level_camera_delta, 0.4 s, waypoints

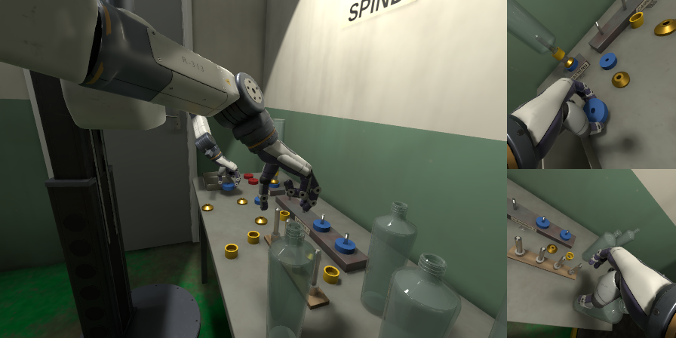R 73 204 424, 0 100 0, 99 0 15, 70, tips 15 4 124, 24 90 125, 7 89 126, -10 41 66, -21 39 60. L -97 395 996, 0 100 0, -99 0 -15, 46, tips 15 -14 125, 24 -75 126, 7 -74 125, -10 -40 61, -21 -40 55. Base. Camera 1166, 1 30 95, 100 -4 0

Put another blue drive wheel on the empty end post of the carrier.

R500500500500500500501t500500500i500501500m500500500l500500500 L583476472500500500485t503461490i497520495m499518494r500499495l500499497 B500500500
